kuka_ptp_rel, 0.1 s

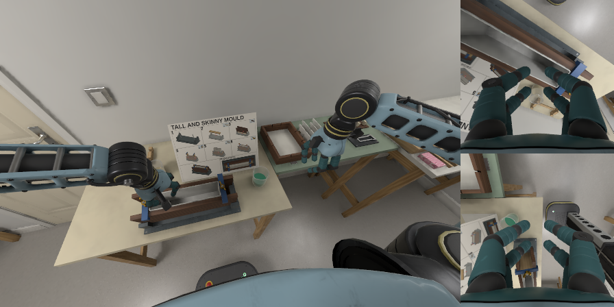R joints 74 91 -67 130 94 -95 -140, 347 -341 1177, 0 0 -100, -100 1 0, 20, tips 19 -18 131, 19 18 131, -19 18 131, -19 -18 131. L joints 117 43 -126 130 -97 64 -157, 390 138 1109, 19 0 -98, -46 88 -9, 20, tips 19 19 131, 19 -18 131, -19 -18 131, -19 18 131. Torso joints 877. Base. Head -13 50. Camera 128 -17 1573, 62 -15 -77, -23 -97 0

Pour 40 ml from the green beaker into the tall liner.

R: GRIP(19.9)
SET_base({forward 0.0, left -25.5, turn_left 0.02})
